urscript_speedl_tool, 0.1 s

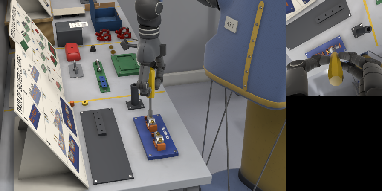R 9 677 1238, 0 100 0, 32 0 95, 18, tips 0 -21 158, 15 19 160, -15 20 160. Base. Camera 813, -1 49 87, 100 2 0

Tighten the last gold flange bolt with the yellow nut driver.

speedl(in_tool([0.000, 0.001, 0.007, -0.01, 0.03, 1.79]), a=5)
rq_move(249)
set_thumb([0.000, 0.000, 0.000])
set_index([0.000, 0.000, 0.000])
set_middle([0.000, 0.000, 0.000])
set_base([0.000, 0.000, 0.00])
